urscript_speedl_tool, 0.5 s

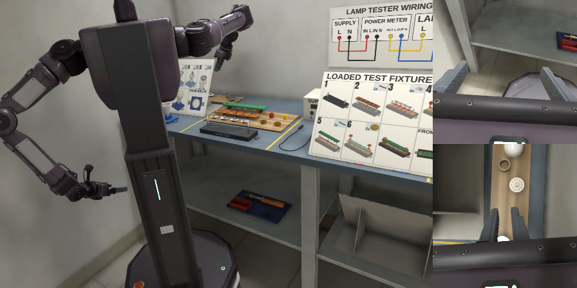R -36 360 1778, -43 87 24, 50 1 87, 18. L -535 695 1164, 40 47 78, 89 0 -46, 110. Base. Camera 1347, -5 42 91, 99 12 0

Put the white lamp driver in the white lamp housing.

speedl(in_tool([-0.155, 0.055, 0.119, -0.09, -0.48, 0.19]), a=5) # right
rq_move(213) # right
speedl(in_tool([0.000, 0.000, 0.000, 0.00, 0.00, 0.00]), a=5) # left
rq_move(0) # left
set_base([0.000, 0.000, 0.000])
